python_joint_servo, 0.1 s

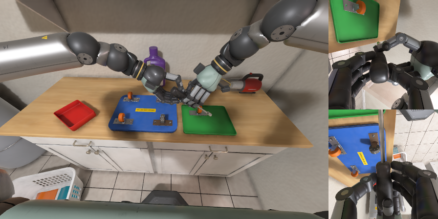R joints 126 48 -103 116 -56 36 -5, 470 -74 249, 0 54 -84, -100 0 0, 21, tips 0 -18 145, 23 22 145, 0 20 146, -23 22 146. L joints 114 48 -99 120 -28 26 -84, 465 -41 279, 0 -84 -54, 0 -54 84, 26, tips 0 14 144, 23 -22 147, 0 -29 147, -23 -24 147. Torso joints 695. Base. Camera 134 3 541, 68 3 -74, 4 -100 0
right.servo_j([2.197, 0.838, -1.793, 2.028, -0.978, 0.630, -0.090])
right.gripper.move(0.021)
right.move_thumb(0.000, -0.018, 0.145)
right.move_index(0.023, 0.022, 0.145)
right.move_middle(0.000, 0.020, 0.146)
right.move_ring(-0.023, 0.022, 0.146)
left.servo_j([1.985, 0.835, -1.722, 2.090, -0.490, 0.447, -1.464])
left.gripper.move(0.026)
left.move_thumb(0.000, 0.014, 0.144)
left.move_index(0.023, -0.022, 0.147)
left.move_middle(0.000, -0.029, 0.147)
left.move_ring(-0.023, -0.024, 0.147)
torso.move(0.695)
base.move(0.000, 0.000, 0.000)

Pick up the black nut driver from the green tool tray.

right.servo_j([2.197, 0.837, -1.793, 2.028, -0.978, 0.629, -0.089])
right.gripper.move(0.006)
right.move_thumb(0.000, 0.001, 0.137)
right.move_index(0.023, 0.018, 0.144)
right.move_middle(0.000, 0.005, 0.140)
right.move_ring(-0.023, 0.010, 0.143)
left.servo_j([1.984, 0.837, -1.721, 2.091, -0.488, 0.445, -1.464])
left.gripper.move(0.027)
left.move_index(0.023, -0.023, 0.146)
left.move_middle(0.000, -0.030, 0.147)
